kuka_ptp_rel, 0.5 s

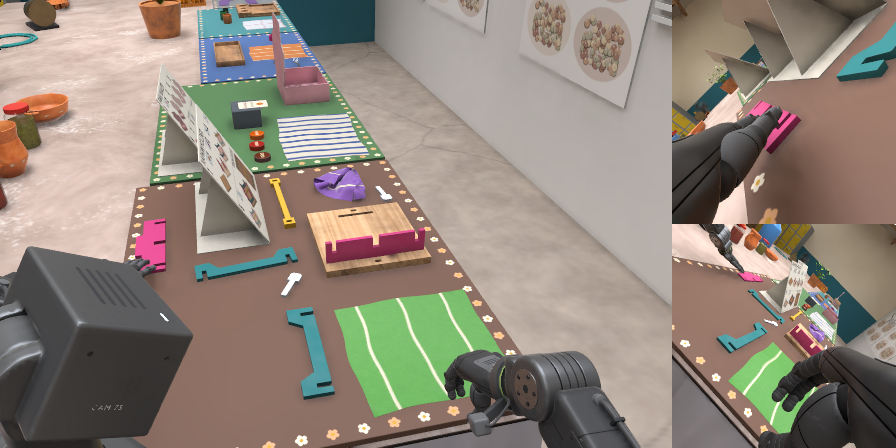R joints 107 71 -93 118 108 -52 -10, 472 -191 230, 10 15 -98, 57 80 18, 26, tips 12 20 104, 20 59 105, 5 59 105, -8 34 55, -18 33 50. L joints 87 69 -122 56 57 -16 62, 568 659 0, 22 15 -97, -80 -54 -26, 25, tips 47 -87 62, 22 -120 81, 3 -129 86, -15 -121 82, -33 -103 72. Torso joints 637. Base. Camera -67 -355 851, 70 48 -52, 55 -83 -2

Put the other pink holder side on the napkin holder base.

R: GRIP(26.5)
L: PTP_REL {A1 -1.36, A2 -3.88, A3 -2.17, A4 -6.80, A5 11.98, A6 2.91, A7 -8.83}
L: GRIP(25.1)
